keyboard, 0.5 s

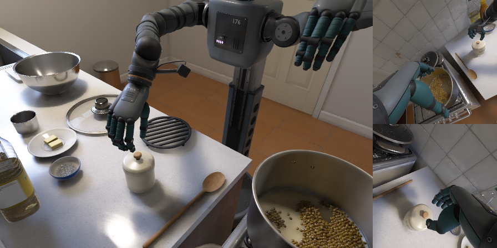R -116 412 486, -1 100 -3, -39 -4 -92, 42, tips 15 19 124, 21 75 125, 4 75 125, -12 76 122, -27 78 109. L 256 183 495, 0 100 0, 65 0 76, 96, tips 15 12 123, 21 -106 124, 4 -106 125, -13 -107 122, -28 -104 102. Camera 1418, 1 59 80, 100 -2 0

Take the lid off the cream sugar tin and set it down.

R> d1 f17 w1 x8 thumb 0 5 0 index 0 -4 -1 middle 0 -4 0 ring 0 -5 0 little 0 -5 0
